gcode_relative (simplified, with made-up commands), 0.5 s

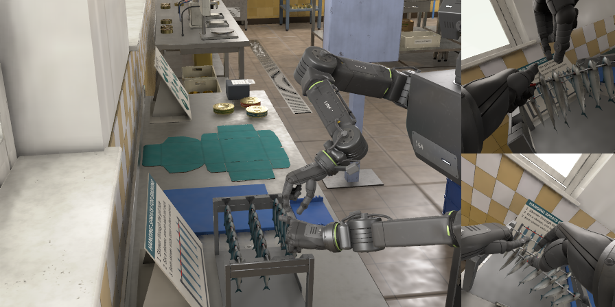R 540 70 244, 29 14 -95, 94 -22 25, 6, tips 13 26 104, 13 53 106, 5 37 63, -9 34 56, -18 33 50. L 571 110 174, 30 -55 -78, -80 30 -52, 0, tips 46 -84 65, 19 -39 47, 4 -38 45, -10 -35 39, -25 -36 38. Base. Camera 1008 1181 890, -25 -89 -39, -96 28 -2

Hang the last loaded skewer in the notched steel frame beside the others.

T1 G91 G1 X1.0 Y5.7 Z-1.9 A-0.1 B0.1 C-0.1 S6.5
